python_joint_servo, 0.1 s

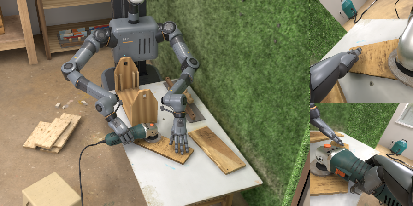R joints 50 55 -54 88 69 -39 28, 701 -170 351, 2 32 -95, 95 28 12, 37, tips 24 13 126, 26 73 125, 6 60 124, -14 57 119. L joints 61 26 -56 62 46 -64 40, 737 85 319, -13 1 -99, -99 12 13, 28, tips 58 -103 74, 33 -143 96, 6 -152 102, -22 -145 97. Torso joints 89. Base. Camera 2218 -427 1711, -78 20 -59, 24 97 1
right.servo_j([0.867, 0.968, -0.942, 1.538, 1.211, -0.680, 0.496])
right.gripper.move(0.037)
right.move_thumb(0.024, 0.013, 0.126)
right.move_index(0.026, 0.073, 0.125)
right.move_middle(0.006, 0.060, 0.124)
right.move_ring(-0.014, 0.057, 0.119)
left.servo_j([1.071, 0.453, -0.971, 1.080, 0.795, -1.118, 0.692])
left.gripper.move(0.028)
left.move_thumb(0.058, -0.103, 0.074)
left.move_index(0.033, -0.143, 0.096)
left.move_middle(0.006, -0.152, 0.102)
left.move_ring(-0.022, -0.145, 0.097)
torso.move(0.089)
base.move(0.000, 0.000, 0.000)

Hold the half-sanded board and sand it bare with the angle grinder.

right.servo_j([0.879, 0.958, -0.944, 1.525, 1.218, -0.690, 0.486])
right.gripper.move(0.022)
right.move_thumb(0.024, 0.037, 0.124)
right.move_index(0.026, 0.055, 0.121)
right.move_middle(0.006, 0.050, 0.120)
right.move_ring(-0.014, 0.054, 0.118)
left.servo_j([1.100, 0.410, -0.975, 0.975, 0.875, -1.153, 0.631])
left.gripper.move(0.013)
left.move_thumb(0.058, -0.104, 0.074)
left.move_middle(0.006, -0.136, 0.117)
